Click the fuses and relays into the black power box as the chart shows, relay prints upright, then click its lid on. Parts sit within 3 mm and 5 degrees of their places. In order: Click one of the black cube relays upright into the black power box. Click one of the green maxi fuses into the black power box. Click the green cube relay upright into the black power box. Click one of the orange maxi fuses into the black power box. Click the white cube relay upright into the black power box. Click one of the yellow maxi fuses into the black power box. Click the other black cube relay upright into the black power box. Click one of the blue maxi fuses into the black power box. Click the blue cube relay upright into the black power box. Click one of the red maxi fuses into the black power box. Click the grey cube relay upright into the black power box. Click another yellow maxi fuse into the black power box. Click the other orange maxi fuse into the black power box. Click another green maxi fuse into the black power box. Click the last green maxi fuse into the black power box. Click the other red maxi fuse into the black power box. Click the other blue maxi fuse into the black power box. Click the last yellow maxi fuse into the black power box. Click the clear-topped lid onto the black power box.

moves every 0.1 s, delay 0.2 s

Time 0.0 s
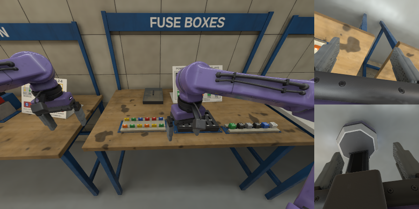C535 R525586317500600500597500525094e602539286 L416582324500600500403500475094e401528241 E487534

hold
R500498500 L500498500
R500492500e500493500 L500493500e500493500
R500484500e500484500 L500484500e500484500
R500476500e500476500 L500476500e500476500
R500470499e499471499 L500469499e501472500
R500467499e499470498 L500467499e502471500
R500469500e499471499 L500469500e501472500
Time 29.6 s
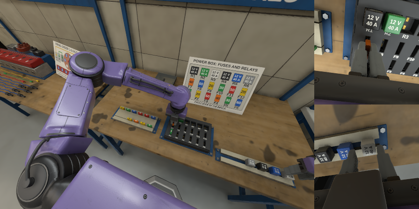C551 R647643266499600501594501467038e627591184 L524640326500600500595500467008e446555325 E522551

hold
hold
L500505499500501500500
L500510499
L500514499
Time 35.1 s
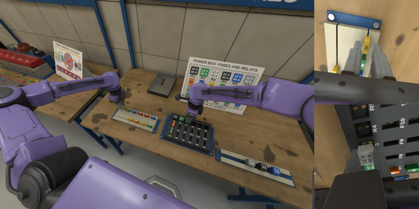C551 R545640331500600500467500406027e576538269 L443646358500600500533500594022e389567298 E522551

R500514499
R500514500
R500515500
R500517500 L500501500
R501516500 L501508500
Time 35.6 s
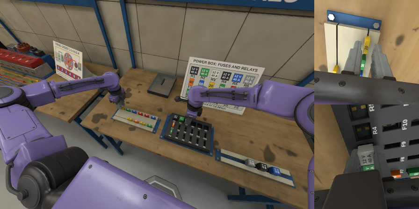C551 R545644331500600500467500406027e576540270 L443646358500600500533500594022e389567298 E522551

R501513500 L501515501
R501504500 L501515502
R501499500 L500510502
R501498500
hold
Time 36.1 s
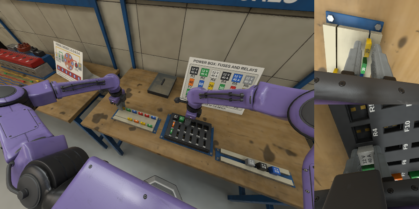C551 R545646332500600500467500406027e575541272 L443649358500600500533500594022e390567300 E522551

hold
hold
hold
R501498500500500500511 L501500500500500500478
hold
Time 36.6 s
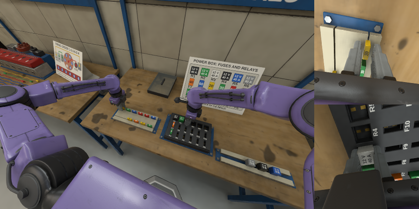C551 R545646331500600500467500406027e575540271 L443650358500600500533500594022e390567299 E522551

hold
hold
R500494499500499500500 L500495500
R500485499 L500485500
R512478490500492500500e516485486 L506472496500503500500
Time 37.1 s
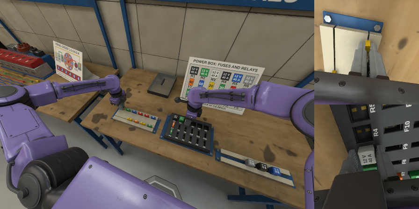C551 R545646331500600500467500406038e575540271 L443650358500600500533500594008e390567299 E522551

R532477475500481500500e536481475 L518459489500509500500
R553483460500470500500e554481464 L536458479500519500500
R565490452500464500500e562486456 L554469470500528501500
R569497449500461500500e564494451 L567484463500535501500
R569500448499460500500e564501446 L571495461500537501500
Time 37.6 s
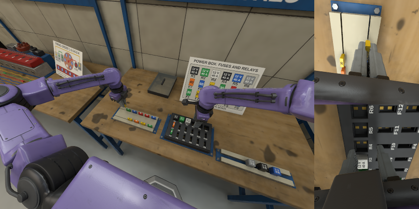C551 R557638323500600501489501401038e585534263 L451637354501600500545499589008e390566298 E522551

R569501448499460500500e561508440 L572499460499538500500e540476530
R569501447499460499500e558514434 L572500459499538499500e546479531
R569501447499460499500e553521428 L573500458499539499500e552482530
R570501447499460499500e547527423 L574500458500539499500e558484529
R570501447499460499500e539535419 L574500458500539499500e563488526
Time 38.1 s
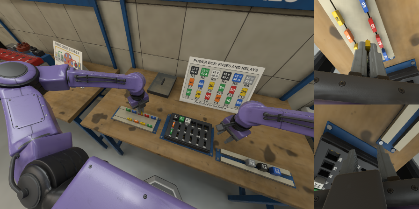C551 R586637301500600501546501411038e612534240 L480634338499600500585501553008e404554309 E522551

R569502447499460499500e531544416 L574501459499538499500e566492523
R564506450499463499500e522552422 L572501460499537499500e568497518
R556513456499467499500e514557434 L569502461499536499500e567502514
R541519467498475499500e508552454 L562504465500533498500
R524521481498485499500e504535477 L551509472499527498500
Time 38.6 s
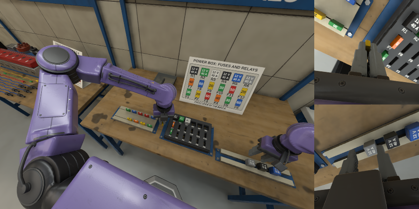C551 R615637280499600502587501450038e629550205 L511634321499600500600501499008e430549320 E522551

R511517491498493499500e502517493 L536513481499519498500
R503510497e501505500 L520515490499511499500
Re500499501 L508512496
hold
L501503499
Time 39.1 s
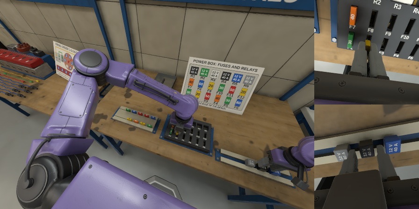C551 R624645273500600500595500467038e631565193 L528639311500600500594500467008e451553323 E522551

hold
hold
hold
L500506501
L500511500
L500515500
